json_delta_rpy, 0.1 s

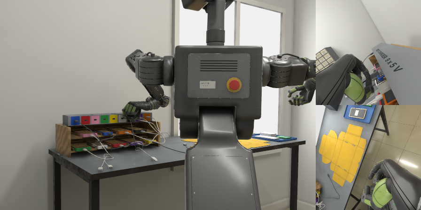R 471 -421 265, -3 91 -42, 55 -33 -77, 8, tips 17 30 107, 18 64 108, 6 44 74, -10 40 66, -21 39 59. L 465 380 158, -22 53 -82, 48 -67 -57, 0, tips 18 -38 106, 19 -49 108, 7 -45 62, -10 -43 56, -22 -42 51. Base. Camera -1056 143 303, 100 5 -5, 5 -100 1

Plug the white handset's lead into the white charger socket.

{"right": {"position": {"x": -0.1, "y": 0.4, "z": 0.2}}, "left": {"position": {"x": -0.1, "y": 0.4, "z": -0.1}}}
